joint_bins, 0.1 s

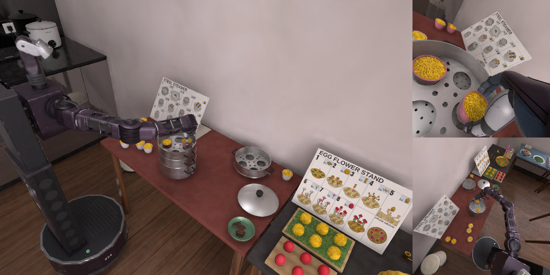R joints 86 73 -93 58 127 -66 -68, 492 -473 202, 0 0 -100, 72 69 0, 54, tips 13 6 105, 20 73 105, 6 73 105, -8 36 47, -18 35 42. Torso joints 650. Base. Camera -273 -1213 1044, 62 49 -61, 65 -76 4

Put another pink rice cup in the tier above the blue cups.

132 130 130 143 121 129 141 250 128 124 128 128 131 128 128 132 128 128 128 129 128 128 129 128 128 128 128
